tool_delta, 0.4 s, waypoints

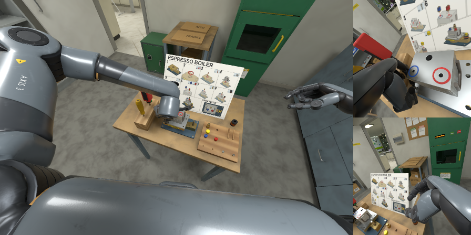R 398 307 274, -74 65 17, 22 0 98, 8, tips 17 29 123, 25 63 125, 6 44 75, -13 40 66. L -65 535 351, -3 100 -7, 45 -5 -89, 0, tips 17 -33 107, 25 -54 109, 6 -44 64, -14 -42 56. Base. Head 5 56. Camera 1436, 0 83 56, 100 0 0

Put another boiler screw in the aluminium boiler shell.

R499500500500500500499t499500500i500500500m500500500r500500500 L501500503t501493497i500505497m500500500r500500500 B501500500 E502497
